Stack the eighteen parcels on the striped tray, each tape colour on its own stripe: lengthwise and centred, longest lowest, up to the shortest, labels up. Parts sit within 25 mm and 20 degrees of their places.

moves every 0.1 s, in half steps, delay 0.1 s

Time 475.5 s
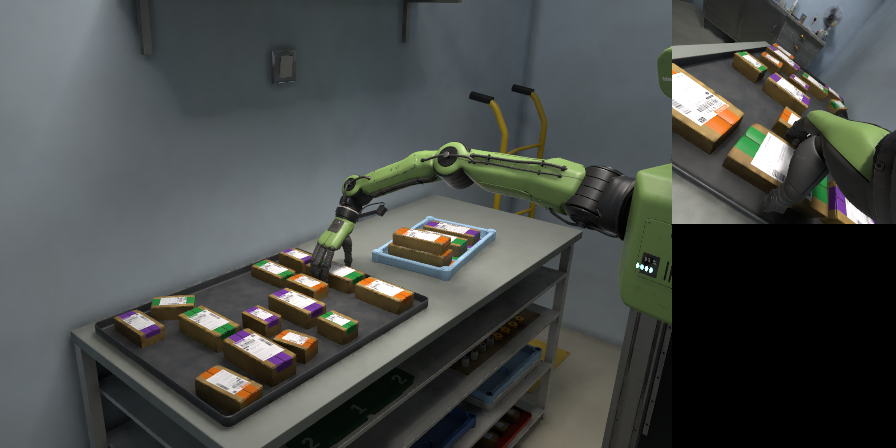C520 R504655599500600500436500423081t515499624i521594626m504594625r488595621e575580587

Rt500505500i500496500m500495500r500494500
Rt500505500i500495500m500495500r500495500
Rt500505500m500495500r500495500
Rt500505500i500495500m500495500r500495500
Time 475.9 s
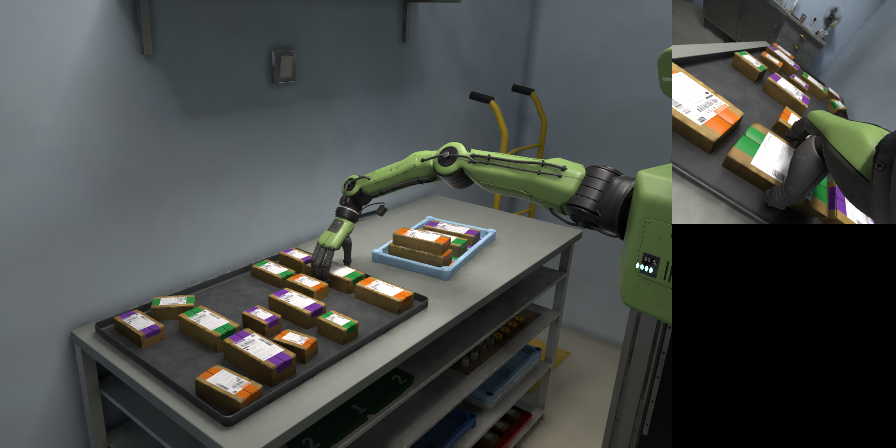C520 R504656599500600500436500423069t515505624i521589625m504588625r488588621e575580587

Rt500499500i500495500m500499500r500495500
Rt500501500i499500500r500499500
Rt500508500i500498500m500499500
Rt500516500i500496500m500497500r500499500
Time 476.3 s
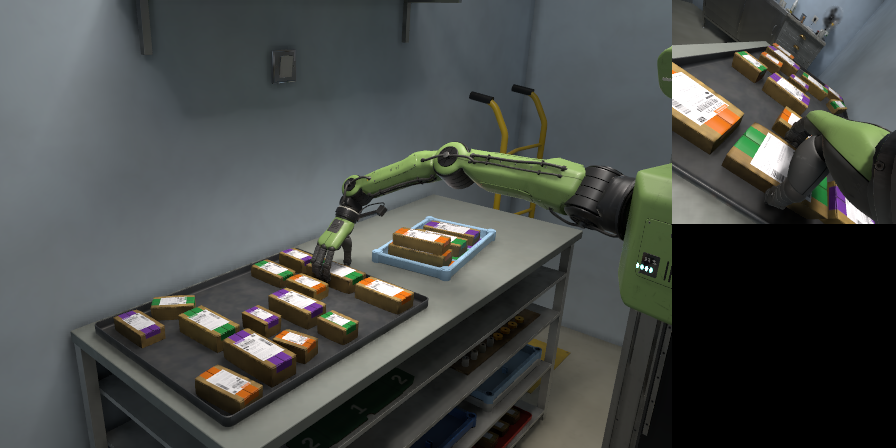C520 R504656599500600500436500423065t516505624i521585626m504585625r488584621e575580587

Rt500518499i500491499m500495499r500497500
R500490500499500498500t500516499
R500472500496500497500i500490499m500494499
R504452507495496496500t500516499r500496500
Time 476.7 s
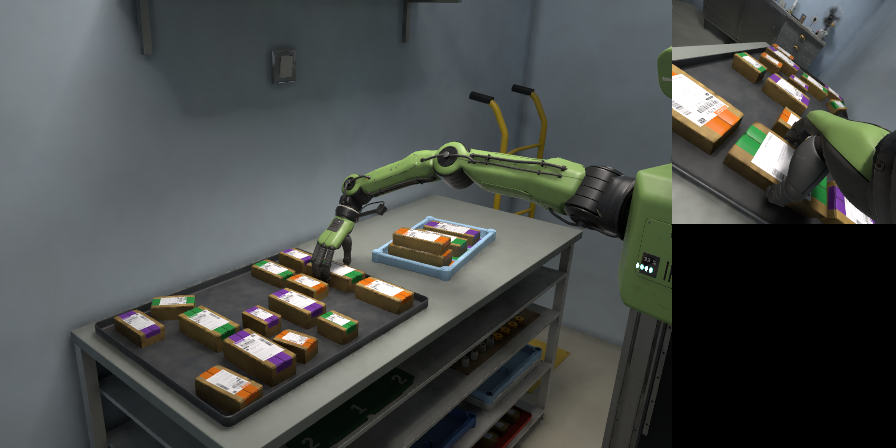C520 R504654599501600500436500423061t516508625i521584625m504585625r487584621e575580587

R512432518495490496500
R526424531496484497500
R541426541497480499500
R547438543499478503500
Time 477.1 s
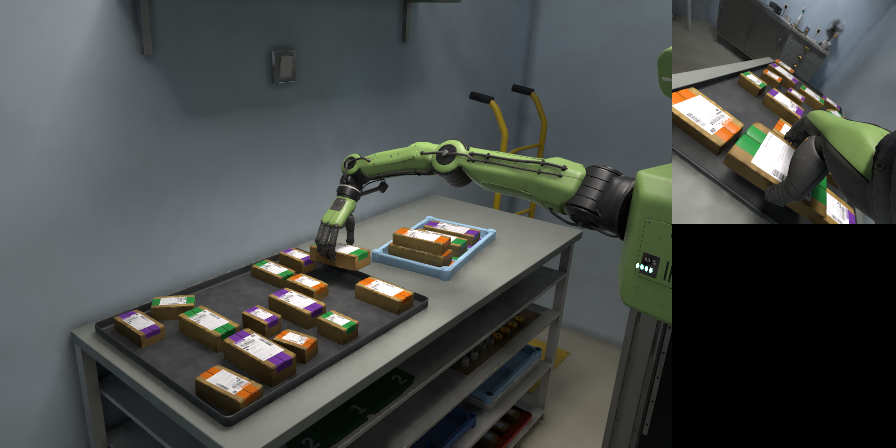C520 R508640604503600497443499418061t516508625i521584625m504584625r487584622e573579586

R544450537501480502500
R536464528501486502500
R528474517500490500500
R518484511500494500500
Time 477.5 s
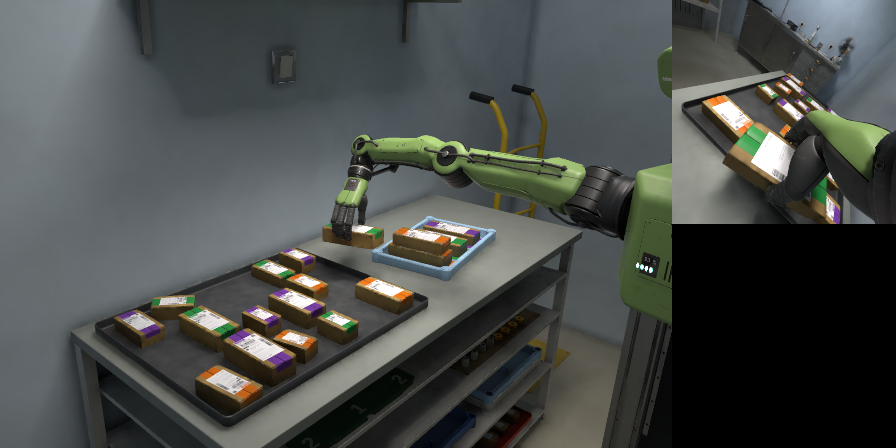C520 R516631611501600497453498411061t516508625i521584625m504584625r487583622e574579586

hold
R502498499
hold
hold
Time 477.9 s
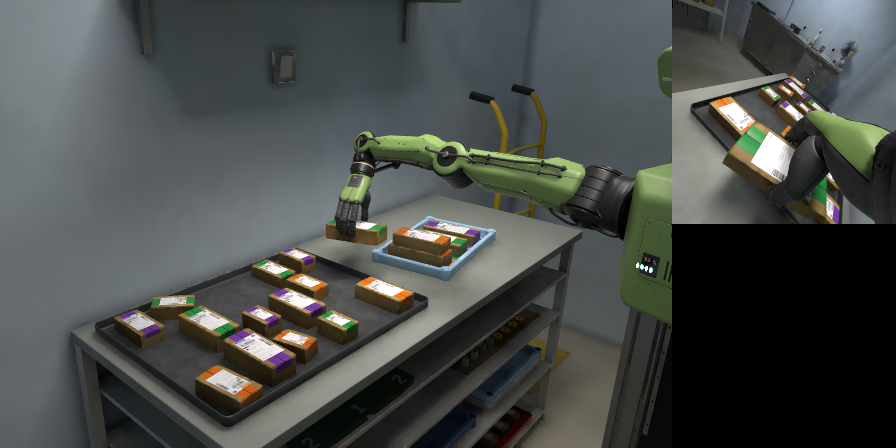C520 R518629612502600497455498411061t516508625i521584625m504584625r487583622e574580586

B496500501
B485500503
B470500507
Rt499517499r501497500 B456500511
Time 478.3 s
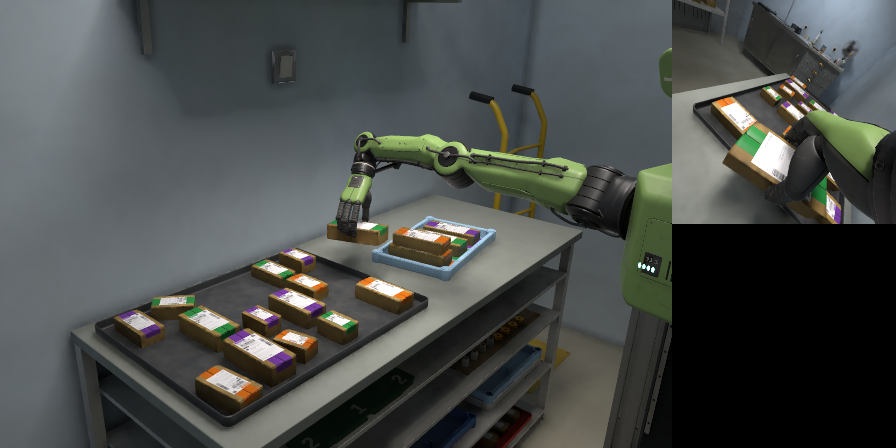C520 R519630613502600497456499410061t516508625i521584625m504584625r487583622e576580587

B447499513
B442499515
B443499514
B449500511
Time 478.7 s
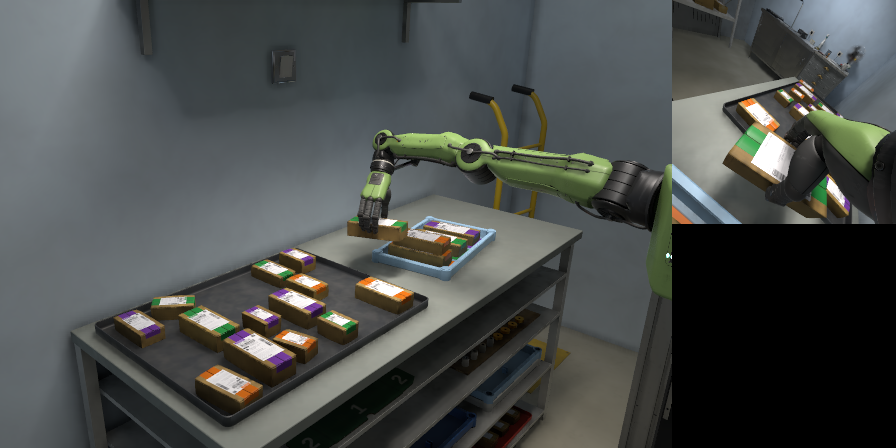C520 R534629620502600497459498409061t516508625i521584625m504584625r488584622e589580596

B460500509
R499500498 B474500507
B488500503
B488500490
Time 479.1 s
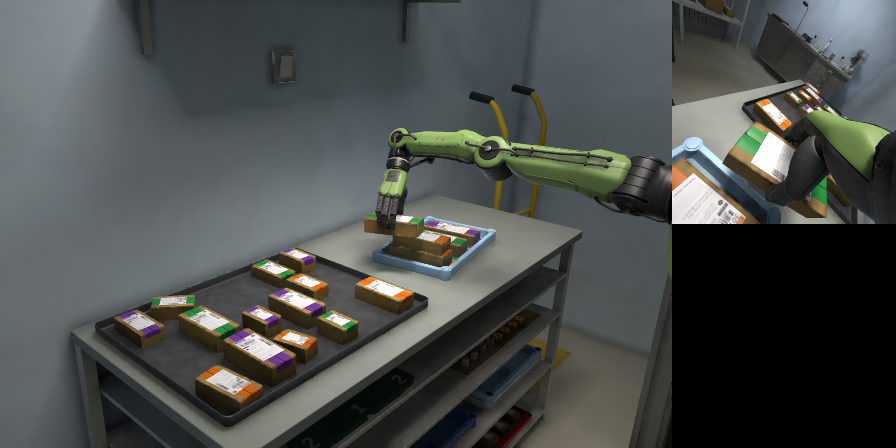C520 R544629626502600497462498408061t516508625i521584625m504584625r488584622e601580604

B475501474
R507498505 B460501459
R514496513 B454502453
B458502458
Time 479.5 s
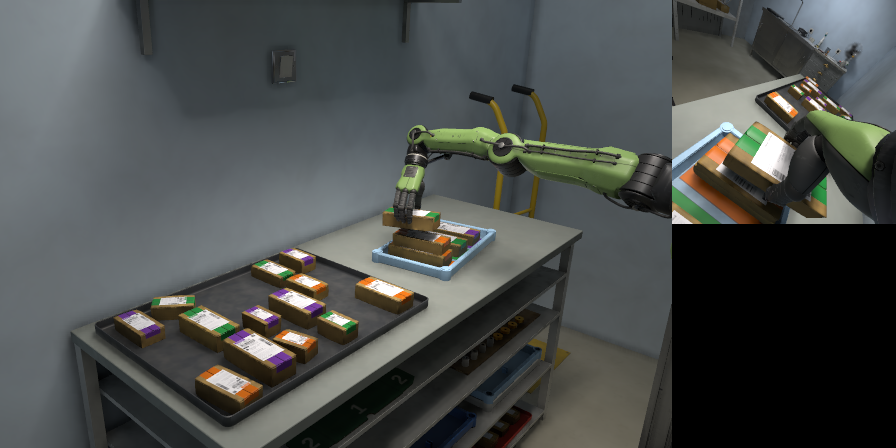C520 R562630645502600497454498411061t515508625i521584625m504584625r488584622e615580616

B470501471
B487500490
R491500491
hold
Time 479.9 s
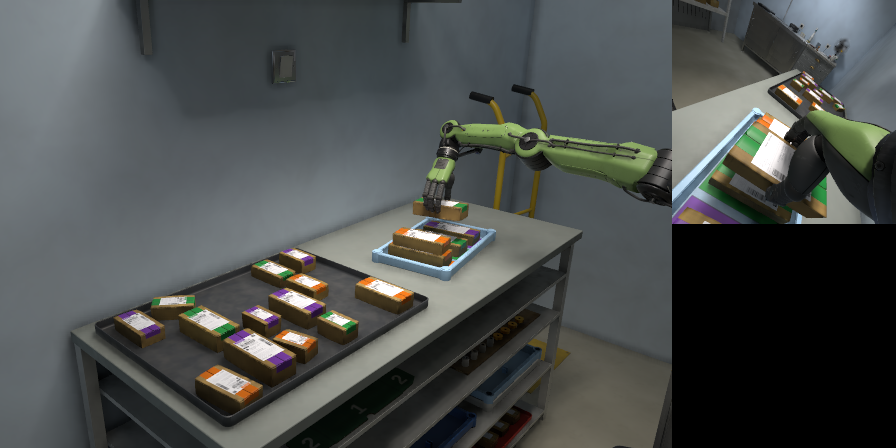C520 R581629663501600497448497415061t515508625i521584625m504584625r488584622e634580632

hold
hold
hold
hold
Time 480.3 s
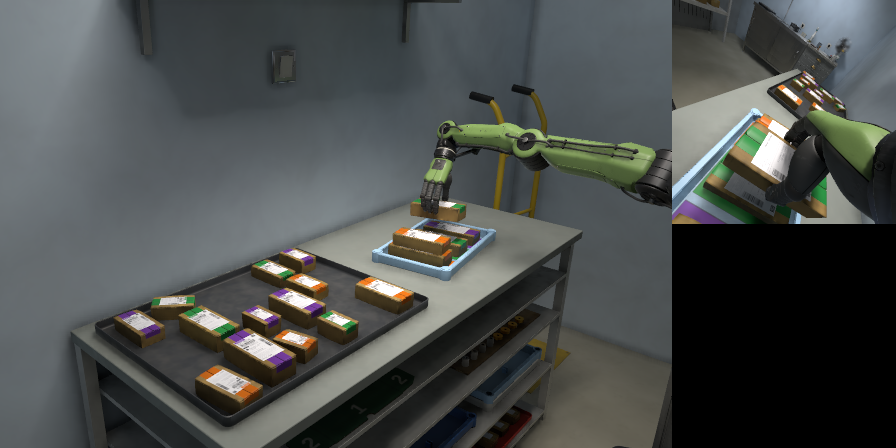C520 R579630661501600497448498415061t515508625i521584625m504584625r488584622e633580631

R499502498
R503520501
R506540503501500502500
R506552503
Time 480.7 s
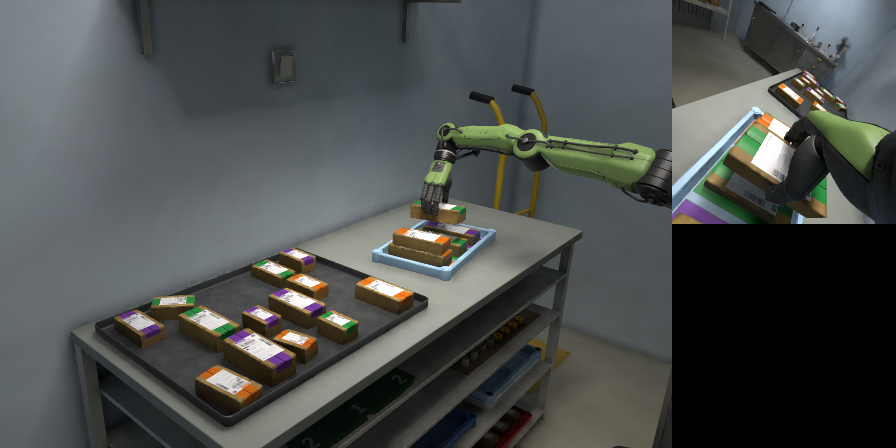C520 R580633661501600497448498415061t515508625i521584625m504584625r488584622e634580631

R505554502501500502500
R503546501504500503500
R502538499
R502526499
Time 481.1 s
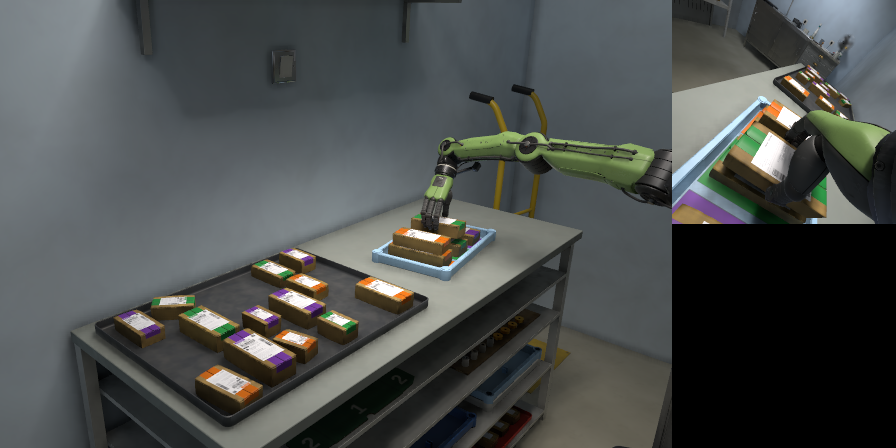C520 R581642662500600498448499415061t515508625i521584625m504584625r488584622e636582633

R502518499501502502500
R500508500
hold
hold
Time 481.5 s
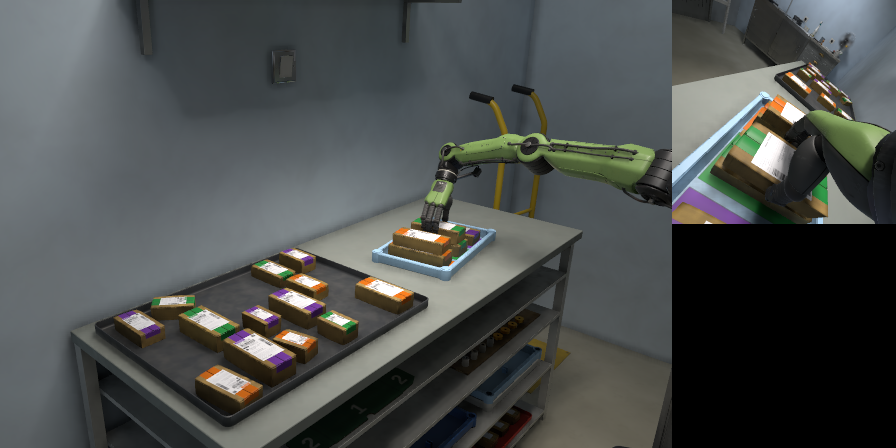C520 R581646661499600500447499415061t515508625i521584625m504584625r488584622e637583634

R498500501
R500500500
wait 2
Rt500514499i499493500m501496500
R502502499t500506500i500497500m500498500r500499500
R502500499t500499500i500501500m500501500r500501500
R502496499t500498500i500502500m500502500r500502500
R500484500497500499500t500497500i500503500m500503500r500503500
R499470498t500497500i500504500m500504500r500504500
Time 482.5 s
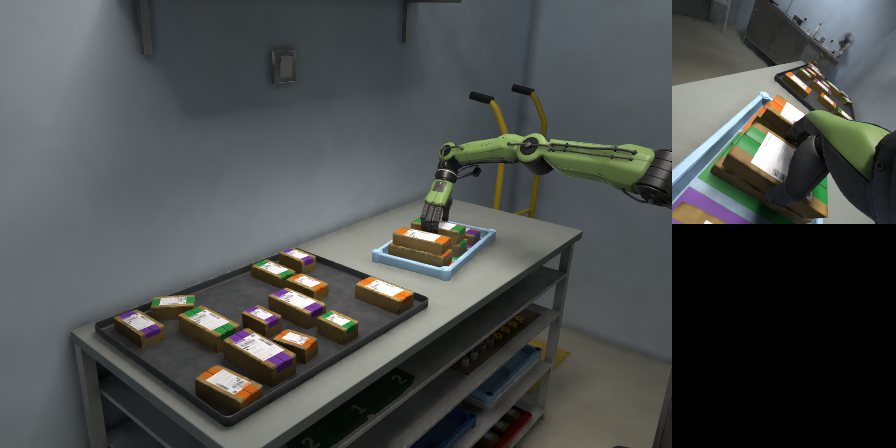C520 R581646662499600499448499415064t515506624i521585625m504585625r488585622e637583633

R496450497498500497500t500492500i500509500m500508500r500509500
R490438494498502497500t500494500r500508500
R467448482497514495500i500505500m500505500
R441466469496528493500i500501500
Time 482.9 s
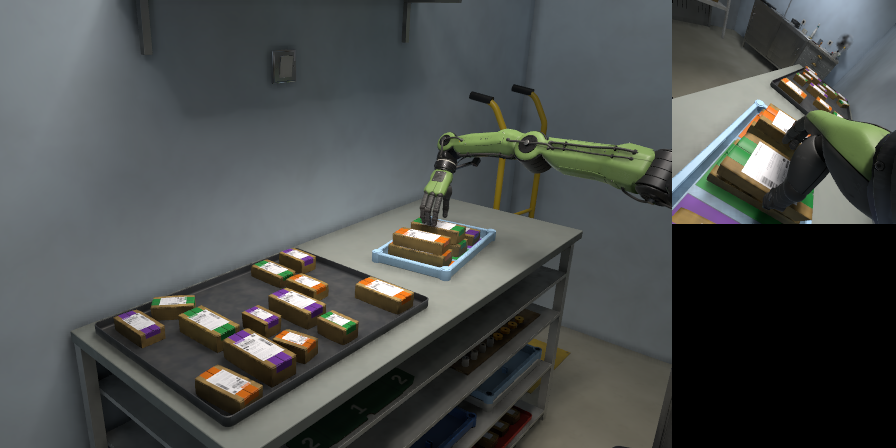C520 R580637661501600497447499415080t515499625i521594625m504593625r488593622e635581632

R430486461496534493500
R429496459497534495500t500501500
R429500459499534494500
R434500459500534496500
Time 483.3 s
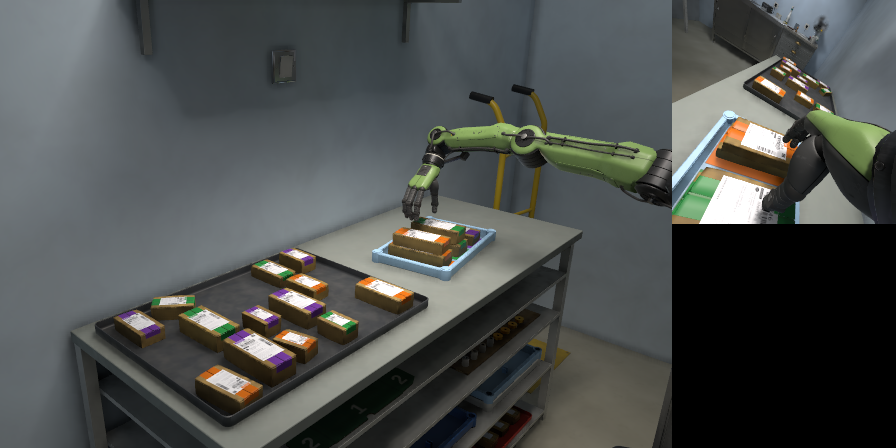C520 R568633655505600495432499427082t515498624i521595625m504595625r488595622e631577629

R439502461498532497500
R447502466499528498500
R457500472499524498500
R466500476499520498500
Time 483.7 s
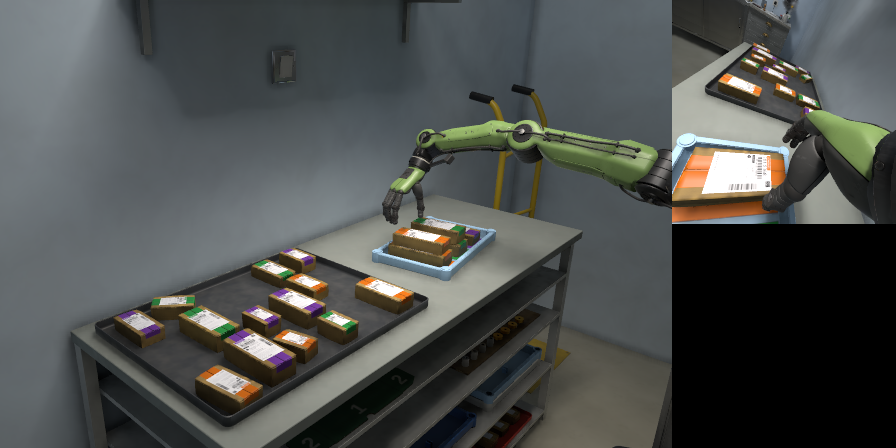C520 R553633646507599492415502447081t515499625i521595625m504595625r488595622e627573625

R476500481500514500500
R482500489500508500500
R492500493500504500500
R499500498500502500500
